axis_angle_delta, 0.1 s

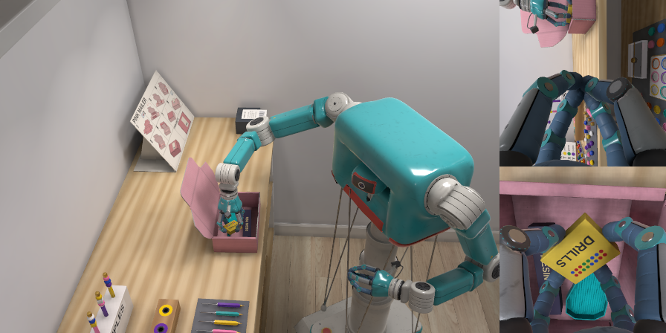R 508 -216 928, 8 17 -98, 34 -93 -13, 39, tips 0 -29 123, 32 0 123, 0 23 123, -33 0 123. L 263 175 963, 52 -83 -19, -71 -29 -64, 0, tips 0 5 123, 9 0 124, 0 -6 123, -9 0 123. Base. Camera 881 925 2196, -29 -71 -64, -91 41 -5

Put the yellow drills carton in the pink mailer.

right position: 0.0 0.0 -2.6; rotation: -0.32 -0.85 -0.41 0.2; gripper: 2.4; thumb: 0.0 1.0 -0.3; index: -1.3 0.0 -0.4; middle: 0.0 -1.1 -0.4; ring: 1.3 0.0 -0.4
left position: 0.0 0.0 0.0; thumb: 0.0 -0.5 -0.2; index: -0.7 0.0 -0.4; middle: 0.0 0.5 -0.3; ring: 0.5 0.0 -0.3
base: 0.0 0.0 0.0
